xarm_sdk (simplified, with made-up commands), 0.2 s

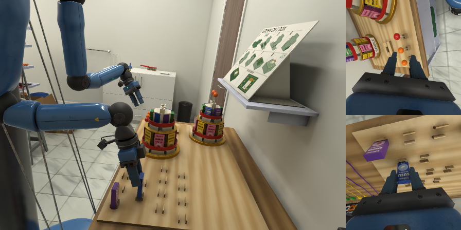R 371 -230 87, 27 -6 -96, 19 98 0, 35. L 385 407 152, 46 -35 -81, -59 56 -58, 36. Base. Camera 339 -821 523, 20 92 -33, 98 -17 11
right.set_servo_cartesian([370.7, -229.8, 86.6, -179.7, 16.2, 169.2])
right.set_gripper_position(318)
left.set_servo_cartesian([384.5, 407.5, 151.7, -144.6, 2.9, -131.2])
left.set_gripper_position(323)
base.move(0.0, 0.0, 0.0)

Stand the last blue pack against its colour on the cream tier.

right.set_servo_cartesian([374.7, -213.2, 120.4, -179.7, 16.2, 172.2])
right.set_gripper_position(295)
left.set_servo_cartesian([384.4, 407.6, 151.7, -144.6, 2.9, -131.2])
base.move(-0.1, 0.2, 0.0)
